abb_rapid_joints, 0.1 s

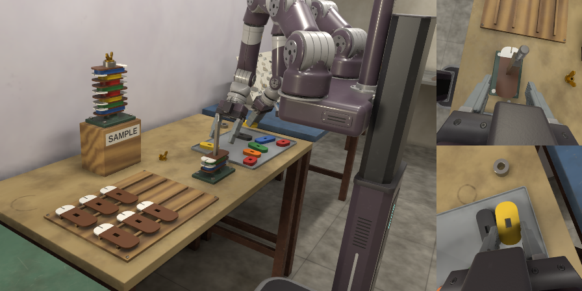R joints 22 58 20 111 -10 -38 -3, 442 -317 849, 49 -8 -87, -16 -99 0, 41. L joints -37 49 21 100 135 -38 -12, 354 88 906, 2 53 -85, 100 -3 0, 65. Torso joints 809. Base. Camera -276 1169 1347, 48 -80 -35, -84 -53 7
T_ROB_R: MoveAbsJ [21.8,57.6,19.7,111.0,-9.9,-37.7,-2.9], vmax, fine, tool0;
T_ROB_R: g_MoveTo 40.7;
T_ROB_L: MoveAbsJ [-36.9,48.9,21.3,100.2,135.4,-38.1,-12.4], vmax, fine, tool0;
T_ROB_L: g_MoveTo 64.8;
Set_torso [808.8];
Set_base [0.0,0.0,0.0];

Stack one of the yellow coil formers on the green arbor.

T_ROB_R: MoveAbsJ [18.9,51.3,20.3,117.0,-14.8,-37.6,-4.4], vmax, fine, tool0;
T_ROB_R: g_MoveTo 30.9;
T_ROB_L: MoveAbsJ [-37.7,39.3,20.3,107.7,133.5,-39.5,-17.3], vmax, fine, tool0;
